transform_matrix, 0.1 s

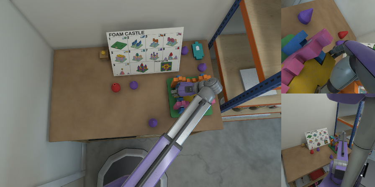R 399 -544 920, 21 -9 -97, 39 92 0, 84, tips 15 -4 122, 24 95 121, 6 95 123, -8 28 64, -17 31 56. Base. Camera 216 -198 2004, 25 -12 -96, -44 -90 0
matrix: -0.897 0.390 0.209 0.399 0.378 0.921 -0.093 -0.544 -0.229 -0.005 -0.973 0.920; gripper: 0.084; thumb: 0.015 -0.004 0.122; index: 0.024 0.095 0.121; middle: 0.006 0.095 0.123; ring: -0.008 0.028 0.064; little: -0.017 0.031 0.056
base: 0.000 0.000 0.000

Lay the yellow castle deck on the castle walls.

matrix: -0.897 0.390 0.209 0.399 0.378 0.921 -0.093 -0.544 -0.229 -0.004 -0.973 0.919; gripper: 0.093; thumb: 0.015 -0.012 0.122; index: 0.024 0.103 0.119; middle: 0.006 0.103 0.123; ring: -0.008 0.029 0.070; little: -0.017 0.031 0.058
